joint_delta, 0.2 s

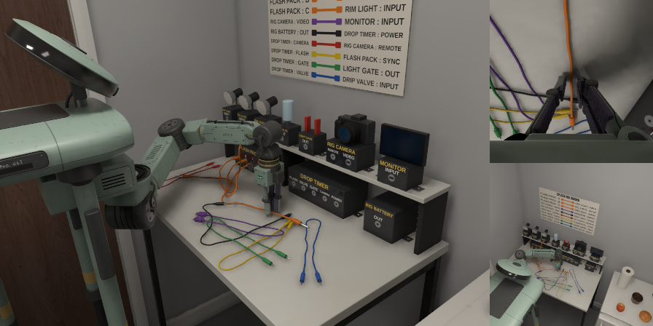R joints -49 104 77 116 -109 -95 9, 635 -83 27, 0 0 -100, 98 19 0, 18. Torso joints 573. Base. Camera -27 -970 630, 50 78 -37, 83 -56 -6

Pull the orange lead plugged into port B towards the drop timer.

R500494506505507505497500
